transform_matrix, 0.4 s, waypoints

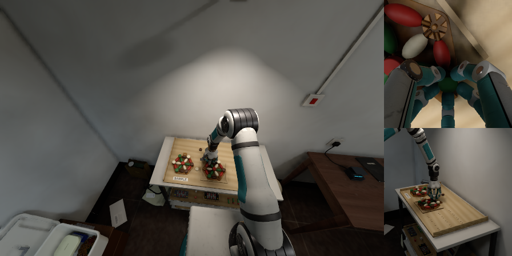R 568 111 53, -1 0 -100, 99 -11 -1, 22, tips 0 -19 146, 18 -6 145, 11 16 145, -11 15 145, -18 -6 145. Base. Camera 24 196 953, 70 7 -71, 10 -99 0
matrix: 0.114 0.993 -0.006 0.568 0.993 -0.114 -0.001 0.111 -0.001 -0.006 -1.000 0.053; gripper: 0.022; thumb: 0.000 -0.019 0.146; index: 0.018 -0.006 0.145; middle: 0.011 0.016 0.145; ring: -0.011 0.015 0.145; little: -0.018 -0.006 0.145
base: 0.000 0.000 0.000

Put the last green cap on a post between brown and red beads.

matrix: 0.114 0.993 -0.006 0.568 0.993 -0.114 0.000 0.111 -0.001 -0.006 -1.000 0.052; gripper: 0.024; thumb: 0.000 -0.020 0.146; index: 0.019 -0.006 0.145; middle: 0.011 0.016 0.144; ring: -0.011 0.017 0.146; little: -0.019 -0.006 0.145
